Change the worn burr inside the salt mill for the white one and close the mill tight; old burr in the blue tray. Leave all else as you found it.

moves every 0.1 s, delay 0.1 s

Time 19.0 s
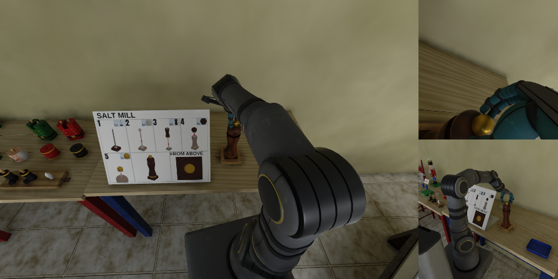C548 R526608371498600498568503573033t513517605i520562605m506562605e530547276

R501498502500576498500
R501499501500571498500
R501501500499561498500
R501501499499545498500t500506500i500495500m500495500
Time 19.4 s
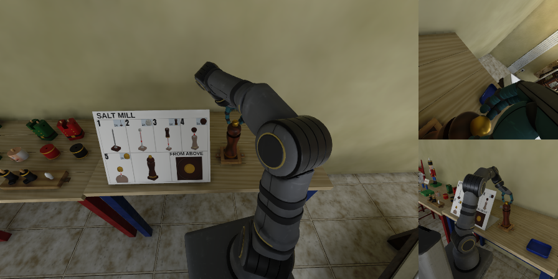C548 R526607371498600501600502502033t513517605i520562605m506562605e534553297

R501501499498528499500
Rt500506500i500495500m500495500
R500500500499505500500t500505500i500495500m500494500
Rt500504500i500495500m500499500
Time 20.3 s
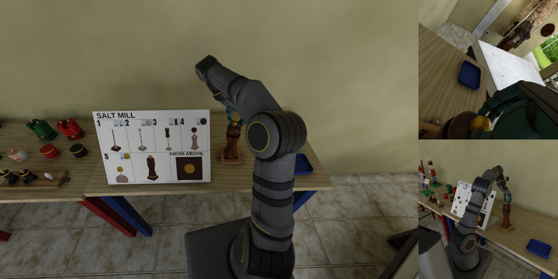C548 R526607371499600500592500462019t513524604i520555605m505556605e533558307

R500499500500478500500
R501499500500459500500
R500499500500443500500i499494498
R500499500500432500500
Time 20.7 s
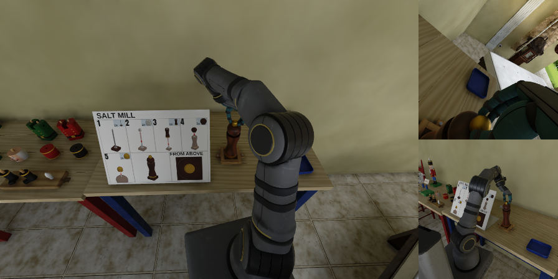C548 R526607371499600500599501487019t514524605i520555606m505555605e533556303

R500499500500426500500t499511497m500494498
R500500500500425500500t499513496
R500500499500424500500i500493498m500494498
R500500500501427500500
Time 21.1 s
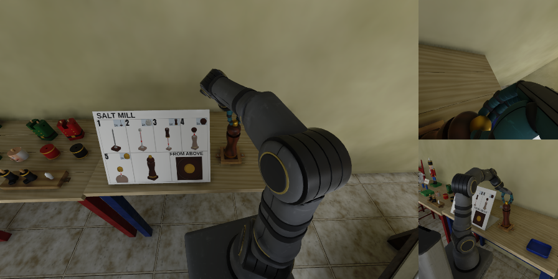C548 R526607371499600498580502560018t513524604i520555605m505555605e532548283

R501499500501430500500t500513496m500493498
R502499502502433500500
R502499502502435501500
R501499502502436501500
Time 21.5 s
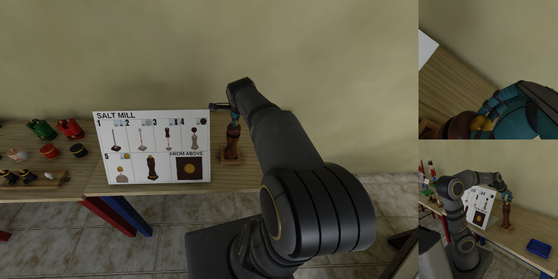C548 R526607370500600498517502598018t513524604i521554605m505555605e529547269

R501499502501434501500
R500499502501431501500
R500499502501427501500
R500499502501424501500
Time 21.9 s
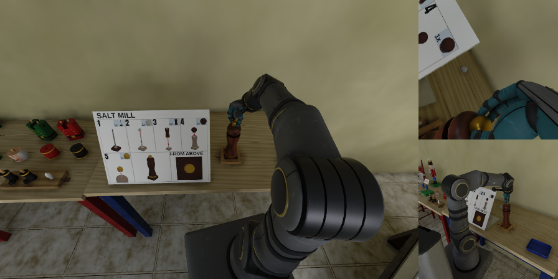C548 R526607371501600499450502586018t513524604i521554605m505555605e533547272

R500499502501423501500
R500499502500423501500
R500500501499423501500
R500500500499426501500
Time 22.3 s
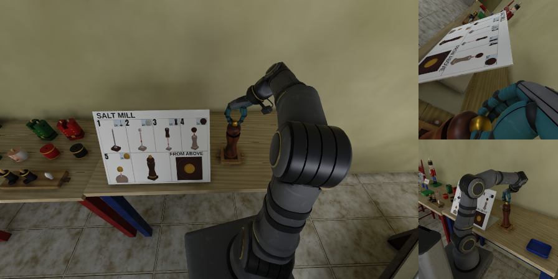C548 R526607371501600501403501523018t513524604i521554605m505555606e537550289

R501500500499436501500
R501500500499450501500t500509497i499496499m500495498
R501500500499468500500t500503500i500499500m500499500
R500500500499482500500t500499500i500501500m500501500
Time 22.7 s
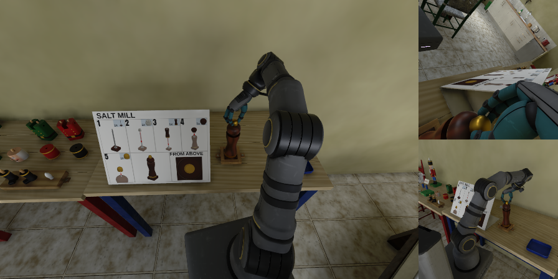C548 R526607371500600501409500458019t513524604i521554605m505555606e540558306

R500499500499493499500t500499500i500501500m500502500
R500500500499501500500t499499500i500502500m500502500
R501500500500513500500t499498500i500502500m500503500
R501500500500527500500t499494500i500506500m500506500
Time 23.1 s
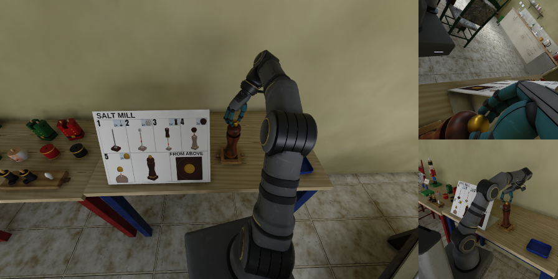C548 R526607371500600500413500450023t513521605i521557605m505557606e540561309

R501499500500545499500
R500499499500559500500i499504500
R500499499500569500500t500499500i499501500
R500499499500574500500
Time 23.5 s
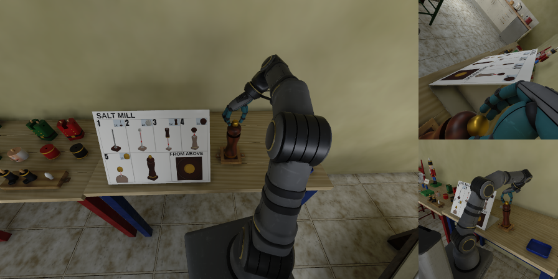C548 R526607371501600500400501494034t513516605i520562605m505563606e540555301

R501499500500575500500
R501500500501575500500
R501500500501574500500
R501500500501573500500
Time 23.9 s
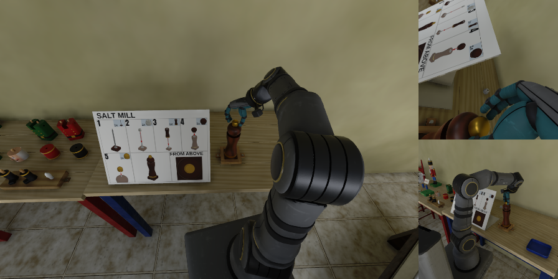C548 R526607371501600499427501568034t513516605i520562605m505563606e536548282

R500499501501569500500
R499498501502566500500e484500475
R498498502501564499500
R499499502501564499500
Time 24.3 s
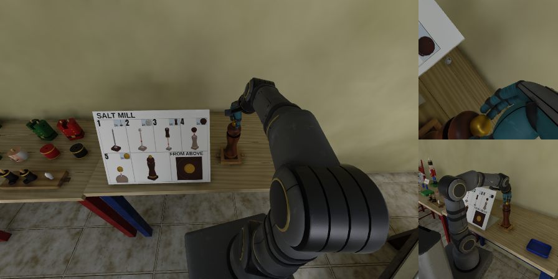C548 R526607370499600498501502600034t513516605i520562605m505563606e530547268

R499499502501566498500
R501498502501570498500
R501497502501573498500
R502497503501575498500
